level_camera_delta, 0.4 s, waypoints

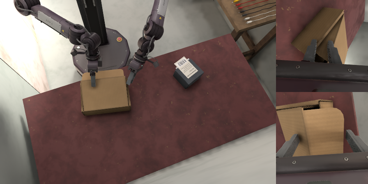R -194 1049 465, -6 88 -47, -12 46 88, 104. L -6 1052 446, -36 67 -64, -33 -74 -59, 24. Base. Camera 1975, 3 94 35, 100 -3 0

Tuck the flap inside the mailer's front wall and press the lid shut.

R500502500499500500500 L494512502499500500477 B500500500
